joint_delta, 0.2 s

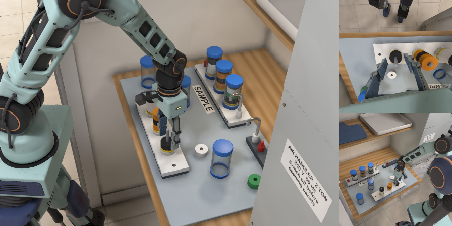R joints 7 28 35 125 -28 35 15, 386 156 102, 0 0 -100, -56 83 0, 57. Torso joints 424. Base. Camera 430 -692 989, -4 73 -68, 100 6 1

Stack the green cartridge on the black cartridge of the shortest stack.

R528494521441529561451500 B500500500
